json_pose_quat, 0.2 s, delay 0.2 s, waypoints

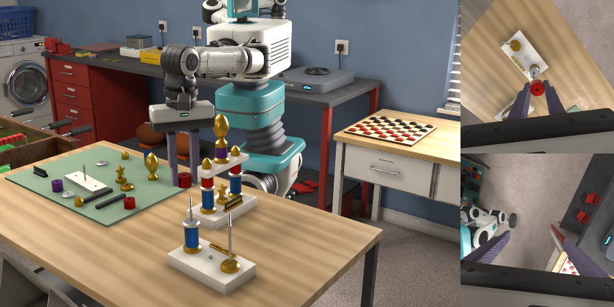R 138 -507 1093, 0 0 -100, 0 -100 0, 128. L -136 748 1062, 1 0 -100, 72 69 1, 31. Base. Camera -684 1619 1506, 42 -84 -35, -90 -44 -1
{"right": {"position": [0.138, -0.507, 1.093], "rotation": [0.000, -1.000, 0.000, 0.000], "gripper": 0.128}, "left": {"position": [-0.136, 0.748, 1.062], "rotation": [0.006, 0.392, 0.920, 0.000], "gripper": 0.031}, "base": [0.000, 0.000, 0.000]}

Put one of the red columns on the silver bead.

{"right": {"position": [0.138, -0.506, 1.093]}, "left": {"position": [-0.151, 0.752, 1.050], "rotation": [-0.001, 0.394, 0.919, 0.001], "gripper": 0.000}, "base": [0.000, 0.000, -0.001]}
